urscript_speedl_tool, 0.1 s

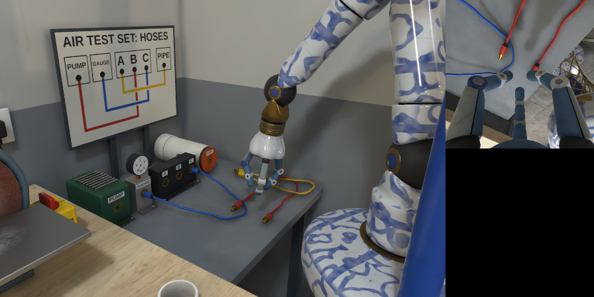R 97 412 815, -14 99 5, 79 15 -59, 29, tips 0 -22 146, 19 11 147, -20 11 146. Base. Camera 506, 0 36 93, 100 -1 0

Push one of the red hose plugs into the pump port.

speedl(in_tool([0.043, 0.056, 0.055, -0.50, -0.14, -0.40]), a=5)
rq_move(204)
set_thumb([0.000, 0.000, 0.000])
set_index([0.000, 0.000, 0.000])
set_middle([0.000, 0.000, 0.000])
set_base([0.000, 0.000, 0.00])
